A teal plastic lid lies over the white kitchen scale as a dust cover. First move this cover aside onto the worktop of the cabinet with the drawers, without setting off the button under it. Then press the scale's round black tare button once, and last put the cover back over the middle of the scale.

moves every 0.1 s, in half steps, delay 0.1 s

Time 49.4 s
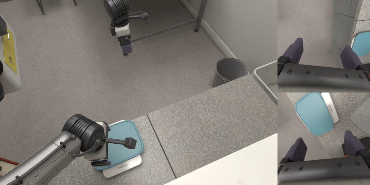C560 R464656290508599509507508401094e419568230 L479661403511599492512490401094e423626470

hold
B502500498
B509500492
B518500485
B527500477
B535501470
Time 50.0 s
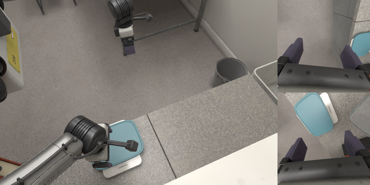C560 R467656288508599509504508400094e419568230 L484661401511599491509490401094e428626470

B543502463
B550503457
B556505452
B561508448
B565511444
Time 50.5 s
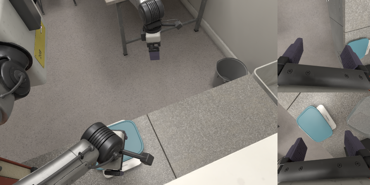C560 R478656283509599507489508401094e421568232 L513661391509599490494490401094e465626468

B568514442
B569517441
B568520441
B565523442
B562525443
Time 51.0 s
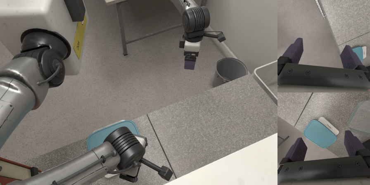C560 R490656279511599505470508405094e425568240 L545661379507599488475490404094e518626462

B557526447
B552526451
B546525456
B539523461
B532521467
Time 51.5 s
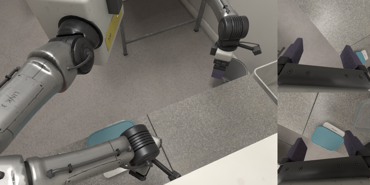C560 R499656280512599503451508413094e427568254 L574661366505599487455490411094e561626453

B524517474
B517512482
B509507490
B503503495
B502501494
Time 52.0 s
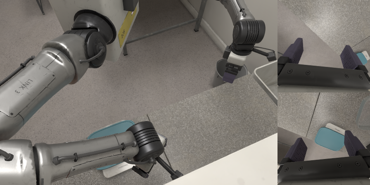C560 R501656281512599502444508417094e428568262 L582661361504599487449490415094e579626449

B503502487
B506505477
B509507468
B511509460
B512511452
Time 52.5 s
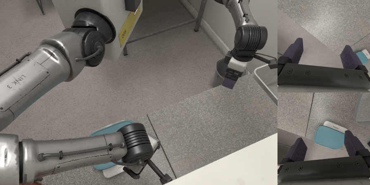C560 R496656280512599502439508421094e422568265 L582661355503599486444490418094e584626442

B514513445
B516516439
B517519434
B517521429
B517523425
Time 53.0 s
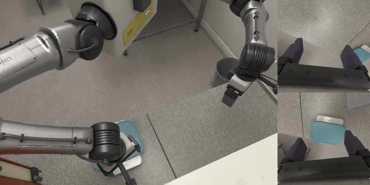C560 R479656280512599499424508435094e404568281 L579661336500599486428490431094e599626420

B517525420
B516528418
B515530417
B513531416
B511531416
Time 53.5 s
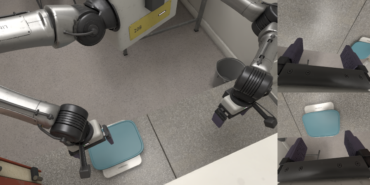C560 R457656290511599496409508460094e385568313 L568661315496599487411490455094e613626390

B509531417
B507530420
B505529423
B502528427
B500526432
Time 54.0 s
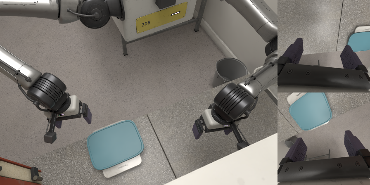C560 R436656314509599492401508492094e375568356 L549661301492599489401490487094e616626360

B500523437
B499520443
B498518450
B498515457
B498512465
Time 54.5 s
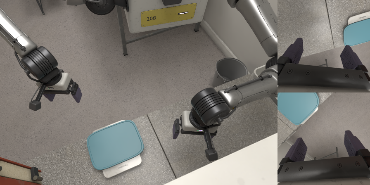C560 R425656337507599491401508514094e375568391 L533661299490599491401490508094e610626342

B498509473
B498506481
B499503490
hold
hold
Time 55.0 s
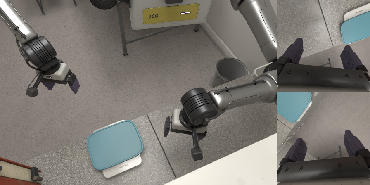C560 R422656345506599490403508521094e377568406 L526661300489599492402490516094e606626335

hold
hold
R503510497496494501460 L489508513495492509486
R509518493489488500460 L478518526490484517500
R513526494487484500460 L469530538485478524500
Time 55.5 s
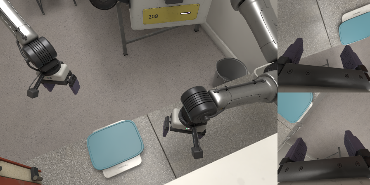C560 R422658344506599488402508518094e377568406 L525662302485598488402486512094e607627335

R513528492485482501500 L464532542482474527500
R515532488483480500460 L458534547480472531500
R517534487481478500460 L457534548480470533500
R519538488478476501460 L459536549480470533500
R517538489478476501460 L459534549480470533500
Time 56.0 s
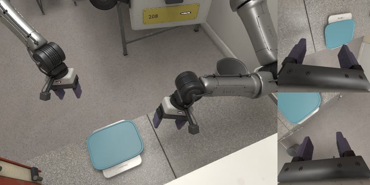C560 R426666342510596474400510498054e374576403 L515671313466587466408461492080e610642342

R517538487478476501460 L459534549480470533500
R517538487478476501460 L459532549480470533500
R519538488478476501500 L462532548480470533500
R519536490480476501500 L462534548478470532500
R516532491483478500500 L462534548478470532500
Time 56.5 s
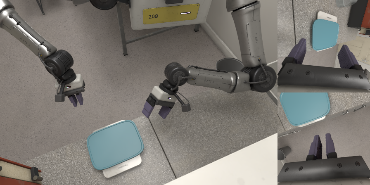C560 R431676338517590459404506474009e372587401 L504680326455566440429433479080e606664355

R514530490483480500500 L462534546478470532500
R513526492485484501500 L464536542478470532500
R511522493487486500500 L464538540478470532500
R510518495489488500500 L463544538476472532500
R508514496494490500500 L464548534476472532500
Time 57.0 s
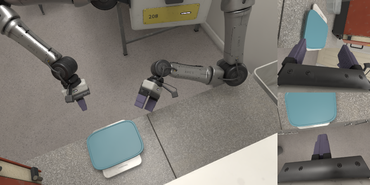C560 R435683336524583450409501458000e371596399 L494690338459539417459411479080e595684377

R505508498496496501500 L467552522477476530500
R501502498 L471554511478480526500
R501498498500500500500 L476550496481488519500
L483544488486494510500
L494526487
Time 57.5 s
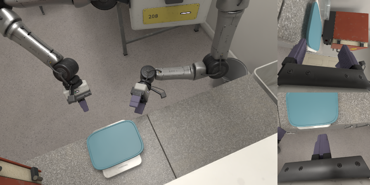C560 R436685336525582449410500455000e371599399 L486704342469513406483402492080e582693394

hold
L501500498500500500500
hold
R498500499
L501500498
L498506489
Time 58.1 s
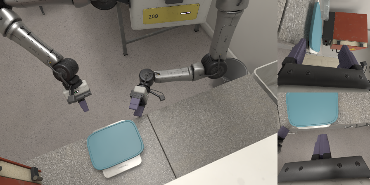C560 R436685336525582449410500455000e371599399 L486706340469511406484402494080e581693394

L493510478
R500500500 L488510468
L488508464
L489504464
L490500469e487490476
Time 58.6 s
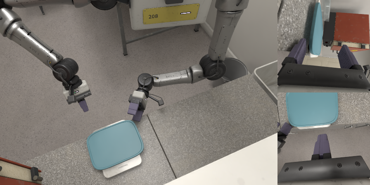C560 R436685336525582449410500455000e371599399 L484708334469511406484402494080e578692391

L492500474
L492500480
L495500490
L499500497
hold
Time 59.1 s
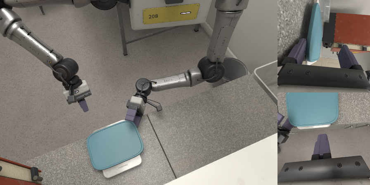C560 R436685336525582449410500455000e371599399 L481708328469511406484402494080e575690387

hold
L500500500500500500460
L500500500500500500460
L500500500500500500460
L500500500500500500460
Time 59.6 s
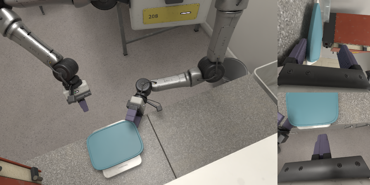C560 R436685336525582449410500455000e371599399 L482708328469511406484402494073e575690387

L500500500500500500460
L500500500500500500460
L500500500500500500460
L500500500500500500466
hold
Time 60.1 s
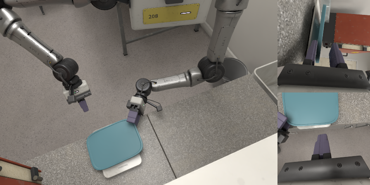C560 R436685336525582449410500455000e371599399 L482708328469511406484402494028e575690387

hold
hold
hold
L502500501499500502500
L506494502499500508497
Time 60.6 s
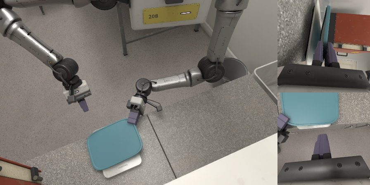C560 R436685336525582449410500455000e371599399 L482708328469511406484402494009e575690387

L511486504498500516500
L513480505495498520500
L511482504495498520500
L508490503
L504496501498500506500
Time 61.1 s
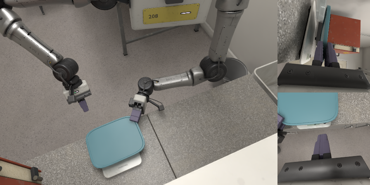C560 R436685336525582449410500455000e371599399 L484704329469504405498400496009e578690388

L500498500499500502500
hold
hold
hold
L525500513500492500500
L549500528500484500500
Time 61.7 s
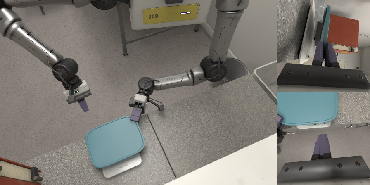C560 R436685336525582449410500455000e371599399 L484704329469503405499400497009e578691388

L569502544498478499500
L579500547498474499500e541512545
L589500553498472499500e546512548
L596500558498468499500e547510557
L602500564498466499500e547508564
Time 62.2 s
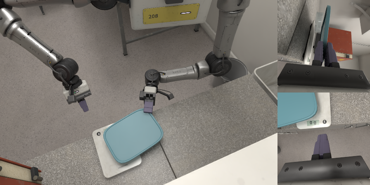C560 R436685336525582449410500455000e371599399 L502704340488503401499400497009e588694399

L602500564497466501500e547504564
L603500562497466501500e547500564
R501502498 L603500562496466499500e546496561
R503510492 L599508563496468499500e545494559
R507520486 L590518558498470499500e539494552
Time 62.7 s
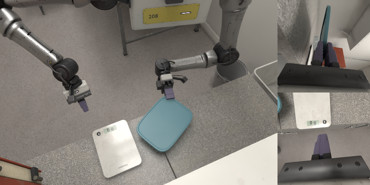C560 R436685336525582449410500455000e371599399 L530704357518501402500400499009e601694416

R509528480 L571536545497476501500e523494549
R511532476 L549552530497482501500e506496553
R508532477 L526558518500490500500e492500540
R507528481 L510554508
R506522483 L504542501
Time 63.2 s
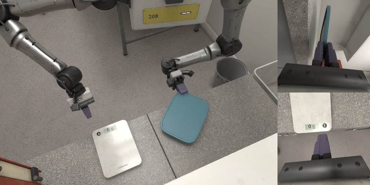C560 R438692331525582449410500455000e371610397 L546714367536500407500400500009e606693429

R507518487 L501530498
R504510495 L500516500
hold
hold
R500500500 L500500500500500500527
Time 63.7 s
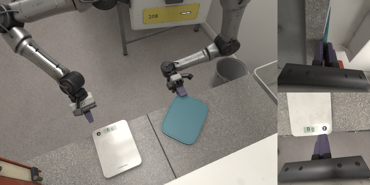C560 R439696328525582449410500455000e372616395 L547721367536500407500400500009e604694429

hold
hold
hold
hold
hold
hold
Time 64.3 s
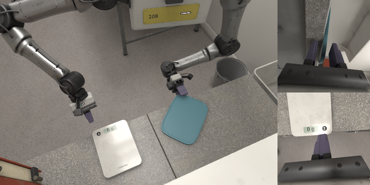C560 R439696328525582449410500455000e372616395 L547721367536500407500400500035e605694429

hold
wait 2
R508516484
R515534469
R520544461
R521548459498500499500
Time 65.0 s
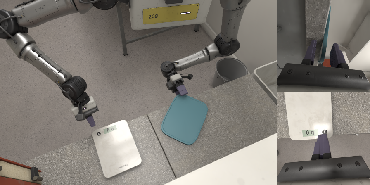C560 R441700324525582449410500455000e374622394 L547721367536500407500400500036e604694429

R517546464
R512542472
R506536483
R503530492
R501522498
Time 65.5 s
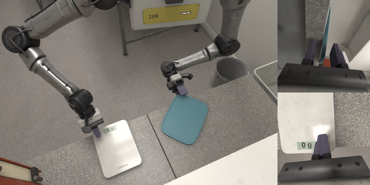C560 R445712316526582448410500455000e379636390 L547721367536500407500400500036e604694429

R500516500
R500514500
R499512502
hold
hold
R499486504 L499500502500500500472
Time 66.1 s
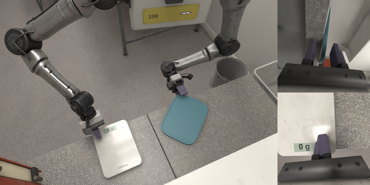C560 R445715316526581448411500455000e380639390 L546721367536500407500400500036e604694429

R497464508
R491440520
R482430532
R475426546
R475428553
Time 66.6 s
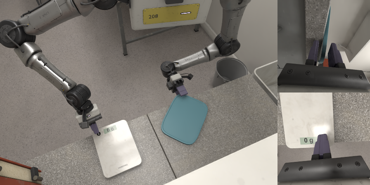C560 R444706319525582448410500456000e376629392 L546721367536500407500400500026e604694429

R475432553
R477440547
R482450538
R487462531 L500498500500500500497
R491480518 L500484500
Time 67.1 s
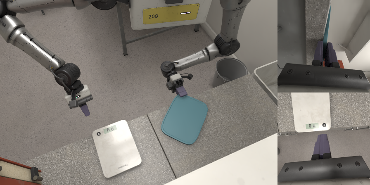C560 R437687333525582448410499456000e371603398 L546721367536500407500400500009e604694429

L500468500
L503460499
L503462499
R500500500 L500476500
hold
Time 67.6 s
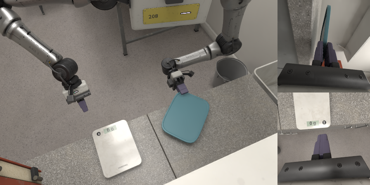C560 R435684336526582448410500455000e371598399 L547714367536500407500400500009e606693430

hold
hold
L491476495500502500500
L479454486500506500500
L455454471500514500500e489506471
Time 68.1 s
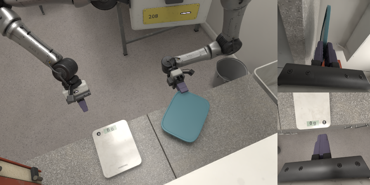C560 R435684336526582448410500455000e371598399 L545709367535500406500400500009e607693430

L434468457502520501500e476508455
L413482446502528501500
L403492440502532501500
R500500500 L399500438501532498500
L396502435503532499500e451504434
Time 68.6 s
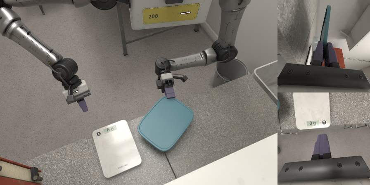C560 R435684336525582448410500455000e371598399 L525703354514501401500400499009e599695419

L394502434502534501500
L396500435502534501500
L400502441503534499500
L405504445503532499500
L416506449503528497500e458486440
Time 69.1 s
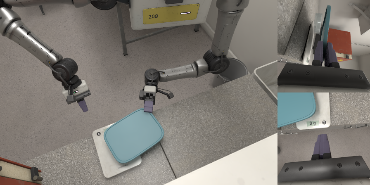C560 R435684335525582448410500455000e371598399 L500703338487502401499400498009e586695402

L428510457505522493500e461484448
L447518470505516487500
L466524483506510483500
L482522491506506483500
L491514497503502486500
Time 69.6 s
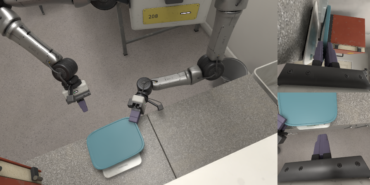C560 R435684335525582448410500455000e371598399 L483706329470508405490401495009e576692391

L496508499
L498504499501500498500
hold
hold
R500500500500500500540 L502500501500500500540
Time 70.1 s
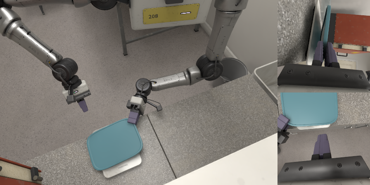C560 R435684335526582448410500455000e371598399 L482708328470511405484402494009e574691391

R500500500500500500540 L502500501500500500540
R500500500500500500540 L500500500500500500540
R500500500500500500540 L500500500500500500540
R500500500500500500540 L500500500500500500540
R500500500500500500540 L500500500500500500540
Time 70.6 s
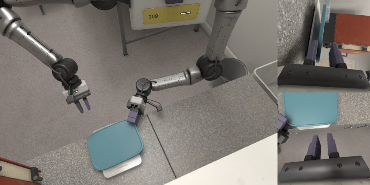C560 R435684335526582448410500455023e371598399 L482708328470511405484401494036e575691391

R500500500500500500540 L500500500500500500540
R500500500500500500540
R500500500500500500534
hold
hold
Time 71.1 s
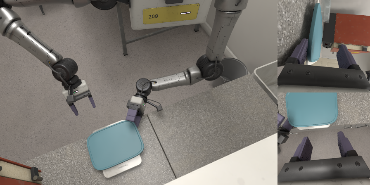C560 R435684335526582448410500455068e371598399 L482708328470511405484401494077e575691391

hold
hold
hold
L503500510
L509500529
L516498550503500499500
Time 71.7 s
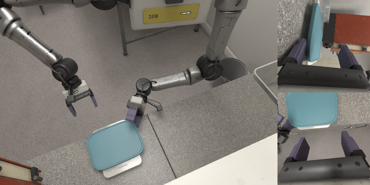C560 R435684335526582448410500455080e371598399 L482708329470511405484401494080e575691391

L523492568504500499500
L523474572512498502500e530512541
L522452569523496502500e524510540
L517436559531496503500e512508536
L514430545533496503500
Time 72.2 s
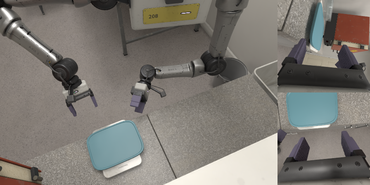C560 R436684336526582448410500455080e371598399 L488703345471520406485403484080e582694401

L511436534529498502500
L508446526525498501500
L506464519516498502500
hold
hold
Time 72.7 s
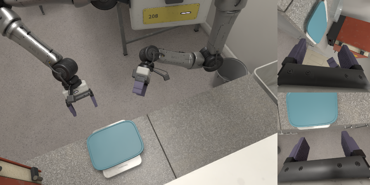C560 R435684335526582448410500455080e371598399 L490688355472542414487409460080e579696407

L501500498500500500500
hold
hold
hold
hold
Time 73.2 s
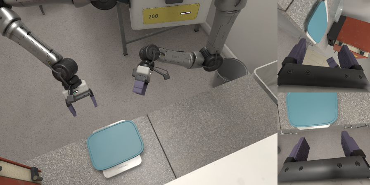C560 R435684335526582448410500455080e371598399 L490688355472542414487409460080e579696407

hold
hold
hold
hold
hold
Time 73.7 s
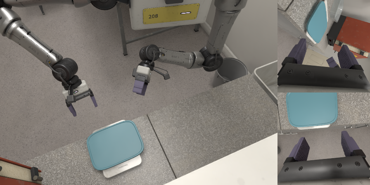C560 R435684335526582448410500455080e371598399 L490688355472542414487409460080e579696407

done
